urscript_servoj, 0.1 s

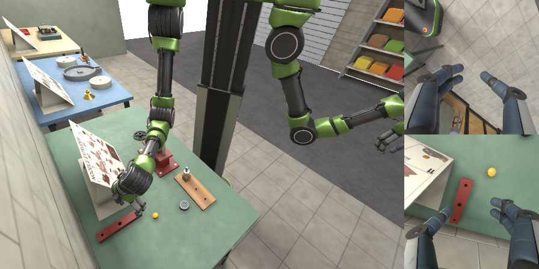R joints -14 17 80 -39 -108 -80, 549 -168 133, -1 1 -100, 9 100 0, 68, tips 0 -43 146, 12 42 146, -12 42 147. L joints 88 25 113 -11 -99 -168, 83 743 381, 0 0 -100, -26 97 0, 30, tips 0 24 146, 12 -23 147, -12 -23 147. Torso joints 717. Base. Camera 833 159 856, -73 -18 -65, -31 95 9
servoj([-0.2483, 0.2978, 1.3995, -0.6840, -1.8865, -1.3923]) # right
rq_move(118) # right
set_thumb([0.000, -0.043, 0.146]) # right
set_index([0.012, 0.042, 0.146]) # right
set_middle([-0.012, 0.042, 0.147]) # right
servoj([1.5297, 0.4400, 1.9694, -0.1916, -1.7265, -2.9352]) # left
rq_move(194) # left
set_thumb([0.000, 0.024, 0.146]) # left
set_index([0.012, -0.023, 0.147]) # left
set_middle([-0.012, -0.023, 0.147]) # left
set_torso([0.717])
set_base([0.000, 0.000, 0.0000])

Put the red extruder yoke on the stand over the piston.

servoj([-0.1640, 0.3985, 1.1412, -0.6198, -1.8787, -1.1235]) # right
rq_move(117) # right
set_thumb([0.000, -0.044, 0.146]) # right
set_index([0.012, 0.043, 0.147]) # right
set_middle([-0.012, 0.042, 0.146]) # right
set_thumb([0.000, 0.025, 0.146]) # left
set_index([0.012, -0.023, 0.146]) # left
set_middle([-0.012, -0.023, 0.146]) # left
set_base([0.000, 0.000, 0.0005])
